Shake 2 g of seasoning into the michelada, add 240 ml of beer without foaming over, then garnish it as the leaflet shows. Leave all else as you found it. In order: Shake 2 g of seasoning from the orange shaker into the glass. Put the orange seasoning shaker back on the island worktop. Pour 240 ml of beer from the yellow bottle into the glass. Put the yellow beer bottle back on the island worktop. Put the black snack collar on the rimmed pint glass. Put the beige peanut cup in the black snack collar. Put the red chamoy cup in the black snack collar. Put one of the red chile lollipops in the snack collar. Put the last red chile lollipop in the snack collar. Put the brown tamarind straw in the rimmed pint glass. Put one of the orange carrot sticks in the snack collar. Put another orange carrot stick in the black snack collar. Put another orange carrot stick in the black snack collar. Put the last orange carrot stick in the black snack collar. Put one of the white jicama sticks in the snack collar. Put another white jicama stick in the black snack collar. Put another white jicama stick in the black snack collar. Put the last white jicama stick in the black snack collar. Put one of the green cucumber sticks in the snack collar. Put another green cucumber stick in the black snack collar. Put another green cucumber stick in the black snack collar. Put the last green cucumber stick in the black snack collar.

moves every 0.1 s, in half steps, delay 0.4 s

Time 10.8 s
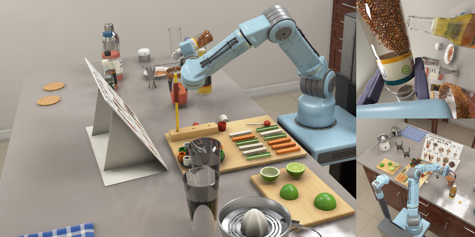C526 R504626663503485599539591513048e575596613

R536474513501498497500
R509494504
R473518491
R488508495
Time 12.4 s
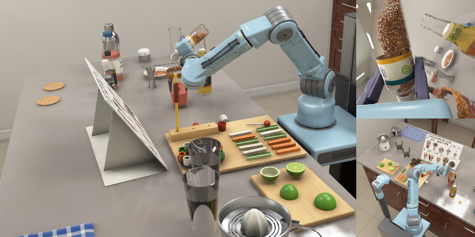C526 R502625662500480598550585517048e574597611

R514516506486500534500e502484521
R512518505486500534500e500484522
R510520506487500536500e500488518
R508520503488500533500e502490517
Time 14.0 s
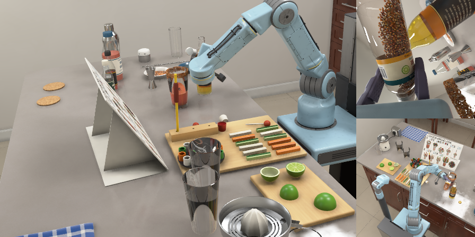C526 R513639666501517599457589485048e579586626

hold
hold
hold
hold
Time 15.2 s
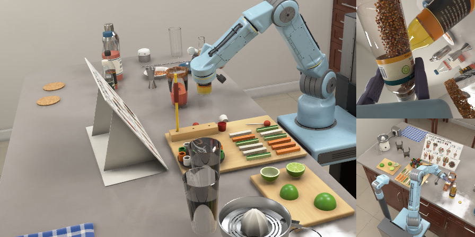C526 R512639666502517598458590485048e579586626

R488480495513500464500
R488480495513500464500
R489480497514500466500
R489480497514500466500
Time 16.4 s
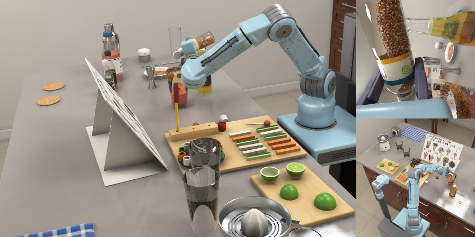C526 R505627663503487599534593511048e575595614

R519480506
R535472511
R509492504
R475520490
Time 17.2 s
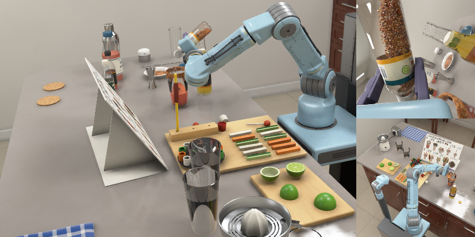C526 R504623663500480598552583517048e576595612

R489506497
R525482510
R512492505
R472522490
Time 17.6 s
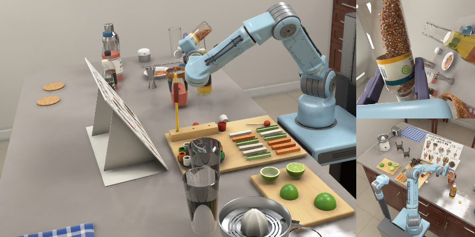C526 R503624663500479598553583518048e576595612

R469526489498502505500
R496512497495500516500
R512508505490498525500
R514514506487500531500
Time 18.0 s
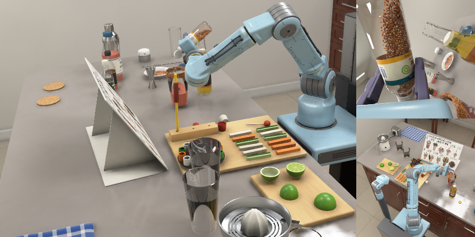C526 R503624663499479598552583518048e576596612

R515516508486500534500
R514518506488500533500
R512518505488500533500e499488521
R508520503487500536500
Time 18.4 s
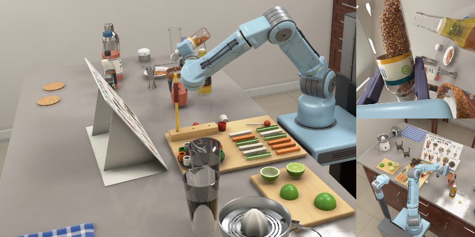C526 R504626663503486599537592512048e575595613

R509518504487500536500
R511520503486500534500
R511520503486500534500
R512518505486502534500
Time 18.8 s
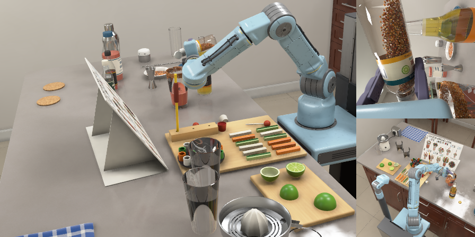C526 R507630664505495600512599504048e575593617

R513518504488500533500
R513520504488500533500
R513518504486500534500
R511516503488500533500
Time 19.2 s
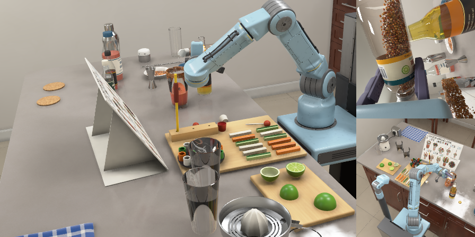C526 R509635665505506600485599495048e576590621

R509512504490500525500
R505510502493500517500
R504504503496500509500
hold
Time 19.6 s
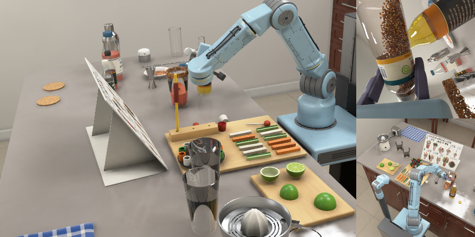C526 R512638666502516599460591486048e579587625

hold
R499500498
hold
hold
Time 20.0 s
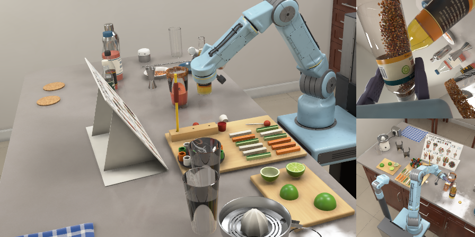C526 R513640666501519598453587483048e579585627

hold
hold
hold
R497496499504500494500
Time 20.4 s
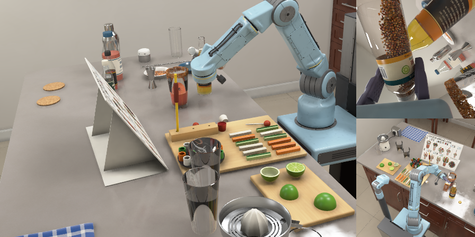C526 R513640666501519598453587483048e579585627

R495492498506500486500
R492488497510500475500
R489484497512500467500
R487482496514500466500
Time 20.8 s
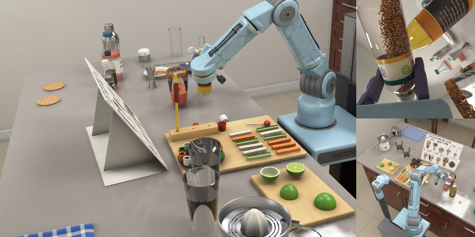C526 R512639666501518598456588485048e579586626

R487480496514500466500
R488480495512500467500
R488480495514500466500
R489480497513500464500
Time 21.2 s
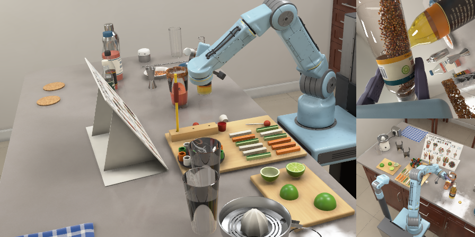C526 R510636665504510599475597491048e577589623

R491480496513500464500
R492480497514500466500
R491480496514500466500
R488482495512500467500e495508491
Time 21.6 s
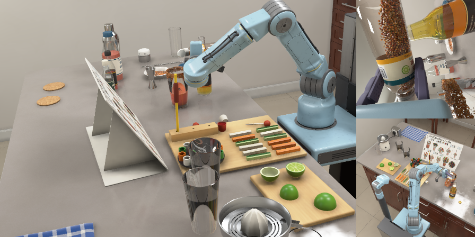C526 R507631664505499600505600501048e575592618

R486480494512500467500
R484484495512500467500
R486486494512500467500
R489490497510500472500
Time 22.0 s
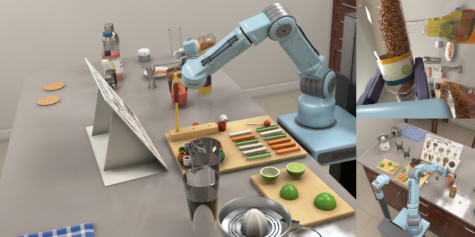C526 R505627664504488599530595510048e575594615

R496490497507500483500
R519480506504500491500
R534472514
R509494504
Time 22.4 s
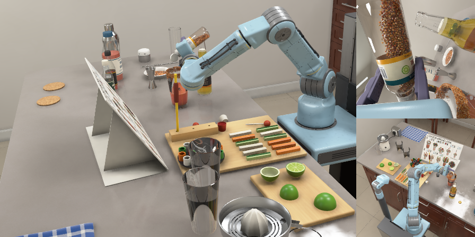C526 R502625663500480598550585517048e574596612

R475518490
R491506496
R525482510
R511492503
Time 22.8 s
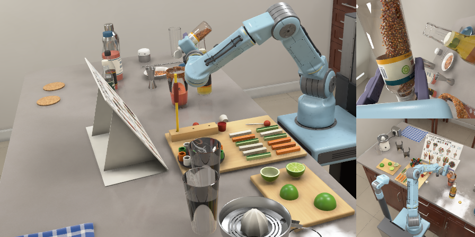C526 R505622664500479598552583518048e578594613

R473518491
R489508497
R527482509
R512492505
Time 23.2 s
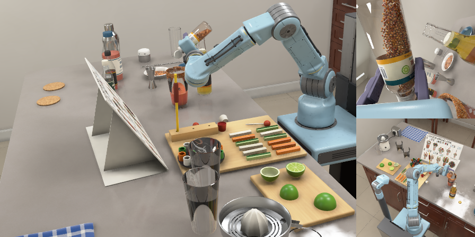C526 R505622663500479598552583518048e578594613

R473518491
R489508497
R527480509
R512492505e508488512
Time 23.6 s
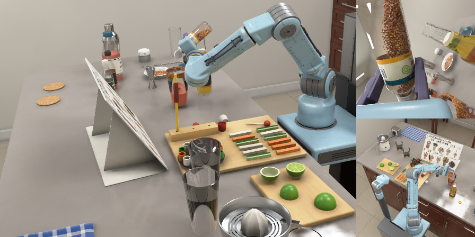C526 R505622664500479598552583518048e578594613

R470522491498500501500
R469526489498500505500
R496512497495500516500
R512508505490500525500
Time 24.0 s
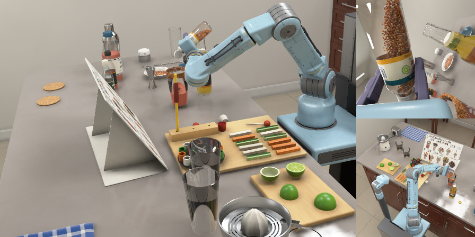C526 R505622664500480598552583518048e578594613

R514514506489500531500
R516516505488500533500
R514516506486500534500
R512518505486500534500
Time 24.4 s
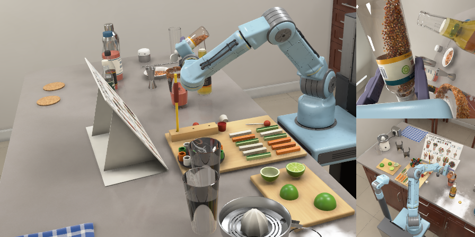C526 R504626663502484599540591513048e574596613

R511520503487500536500
R508520503489500535500
R509520504488500533500
R512520505486500534500
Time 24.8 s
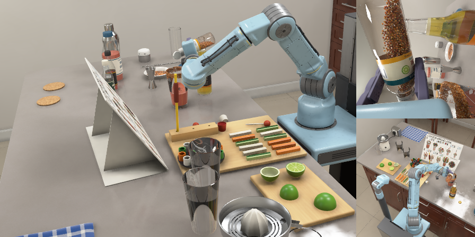C526 R506629664505493600518598506048e575593616

R513518504486500534500
R512518505486500534500
R512518505488500533500
R512518505488500533500
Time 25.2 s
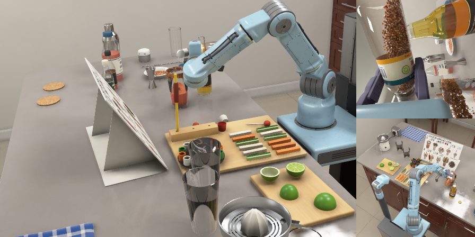C526 R509634665505503600492600497048e576591620

R513516503488500533500
R511512503490500525500
R508508503493500517500
R503504501496500509500
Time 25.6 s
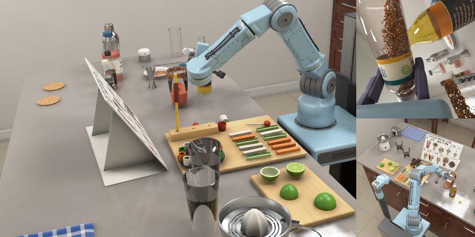C526 R511638666503513599466593488048e578588624

hold
hold
hold
R500500500
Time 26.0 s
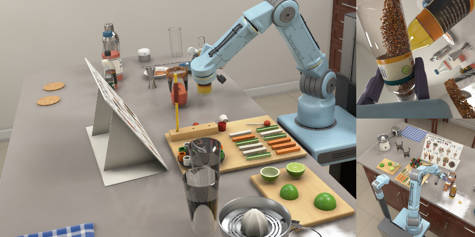C526 R513640666500519598453587483048e580585627

hold
hold
hold
R497496499504500494500
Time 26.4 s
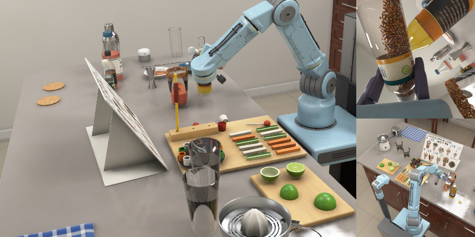C526 R513640666500519598453587483048e580585627

R495492498505500484500
R491488496510500475500
R489484497513500469500
R487482496514500466500
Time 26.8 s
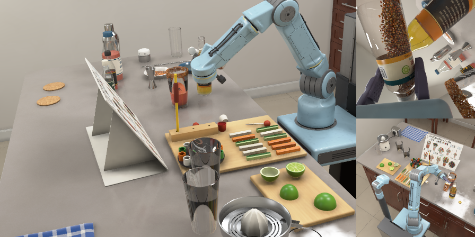C526 R513639666501518598455588484048e579586626

R487480496514500466500e486514487
R488480495512500467500
R489482497512500467500
R489480497514500466500
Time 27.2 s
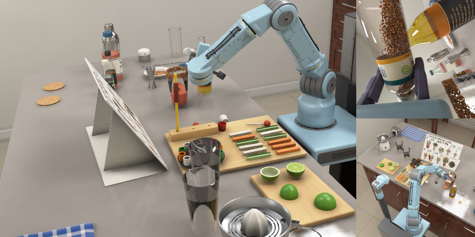C526 R510636665504509600478597492048e577589622

R489480497513500464500
R491480496513500464500
R491480496514500466500
R488480495514500466500
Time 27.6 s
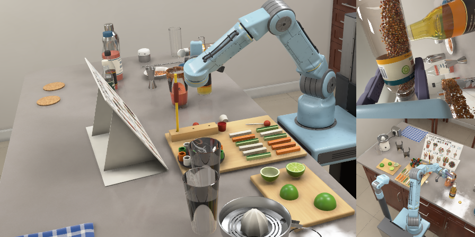C526 R508632665505500600501600500048e575592619

R486482494513500464500
R486482494513500464500
R486486494513500469500
R489488497510500475500
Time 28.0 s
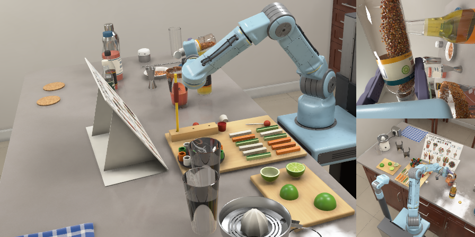C526 R505627664504488599531595510048e575594615

R496492497507500483500
R520480508503500492500
R534472514
R509492504
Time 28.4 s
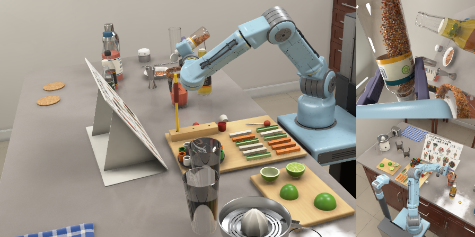C526 R503625663501481598549586517048e574597612

R475520490
R489508497
R525482510
R511492503
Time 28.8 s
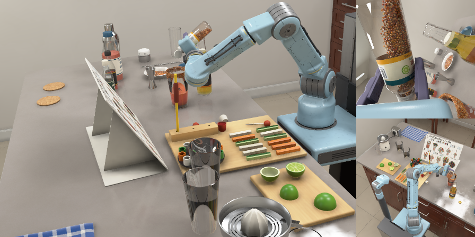C526 R505622664500480598552584517048e578593613

R475518490
R489506497
R525482510
R511492503e507488510
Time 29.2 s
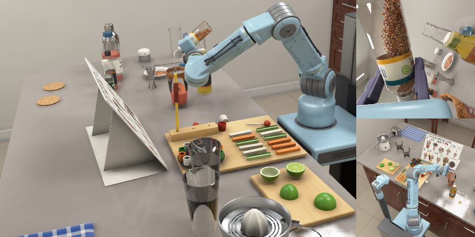C526 R506621664500480598552584517048e578594613

R475518490
R489508497
R525482510
R512492505
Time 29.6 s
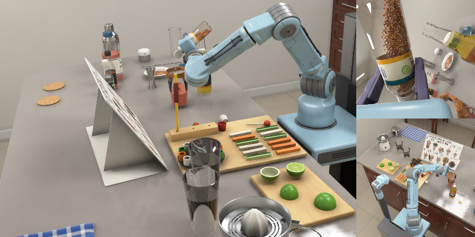C526 R506621664500480598552584517048e578593613

R472522490
R469526487498500505500
R496512500495500516500
R512508505490500525500
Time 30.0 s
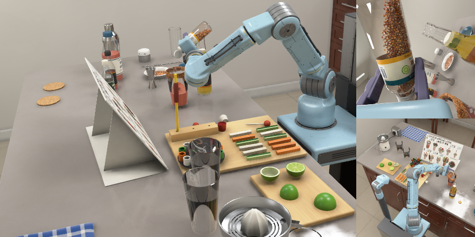C526 R505622664500480598552584517048e578593614

R513514504489500531500
R516516505488500533500
R515518508486500534500
R512518505486500534500
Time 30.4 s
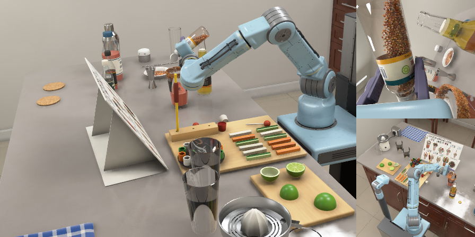C526 R503626663502483599543589514048e574596613

R511520503488500533500
R508520503489500535500
R509520504487500536500
R512520505486500534500
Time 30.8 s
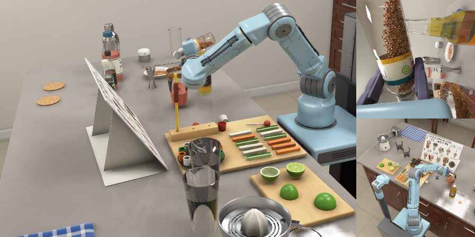C526 R506629664505493600518598506048e575593616

R513518504486500534500
R511518503486500534500
R512518505488500533500e507482526
R512518505488500533500
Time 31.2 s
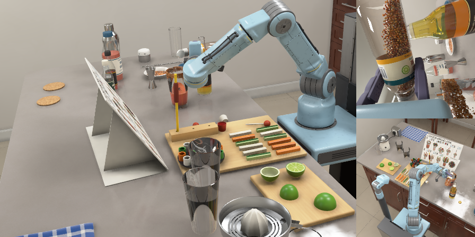C526 R509634665505503600492600497048e576591620

R513516504488500533500
R510512502490500525500
R505508502493500517500
R503504501496500509500
